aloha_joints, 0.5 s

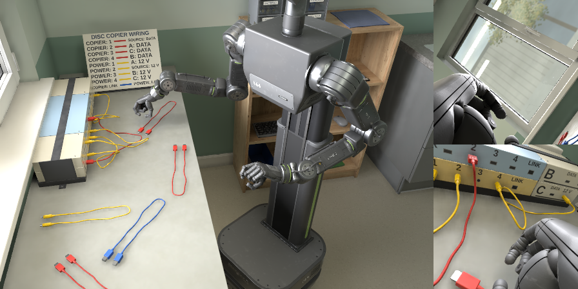R joints -23 15 44 113 22 -63 38, 320 -531 852, 31 15 -94, 45 -89 0, 11, tips 14 23 90, 15 55 91, 5 37 62, -8 34 55, -18 33 50. L joints -44 7 -5 128 -54 23 42, 336 105 934, 82 -27 -50, -37 40 -84, 13, tips 14 -22 91, 14 -57 91, 5 -37 62, -9 -34 56, -18 -33 50. Torso joints 786. Base. Camera 987 719 1783, -52 -59 -62, -76 65 1
[-0.773, 0.128, -0.095, 2.231, -0.940, 0.397, 0.730, 0.16, 0.014, -0.022, 0.091, 0.014, -0.057, 0.091, 0.005, -0.037, 0.062, -0.009, -0.034, 0.056, -0.018, -0.033, 0.050, -0.401, 0.262, 0.772, 1.966, 0.390, -1.094, 0.667, 0.13, 0.014, 0.023, 0.090, 0.015, 0.055, 0.091, 0.005, 0.037, 0.062, -0.008, 0.034, 0.055, -0.018, 0.033, 0.050, 0.786, 0.000, 0.000, 0.000]

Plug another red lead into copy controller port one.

[-0.773, 0.128, -0.094, 2.231, -0.940, 0.398, 0.730, 0.16, 0.014, -0.021, 0.090, 0.014, -0.057, 0.091, 0.005, -0.037, 0.062, -0.009, -0.034, 0.056, -0.018, -0.033, 0.050, -0.363, 0.223, 0.709, 1.823, 0.340, -0.946, 0.635, 0.14, 0.014, 0.023, 0.091, 0.014, 0.056, 0.091, 0.005, 0.037, 0.062, -0.009, 0.034, 0.056, -0.018, 0.033, 0.050, 0.786, 0.000, 0.000, 0.000]
